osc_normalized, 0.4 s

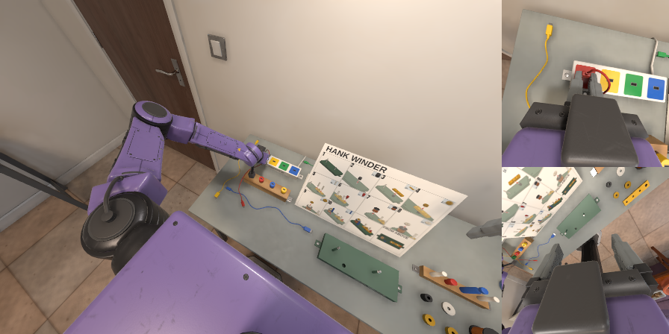R 378 -330 385, 0 0 -100, -48 -88 0, 94. L 586 262 55, 65 3 -76, 4 -100 0, 15. Base. Camera 107 37 714, 48 30 -82, 53 -85 0

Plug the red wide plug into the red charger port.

[0.000, 0.000, 0.000, 0.000, 0.000, 0.000, -1.00, 0.000, 0.000, -0.016, 0.000, 0.000, 0.000, 1.00, 0.000, 0.000, 0.000]
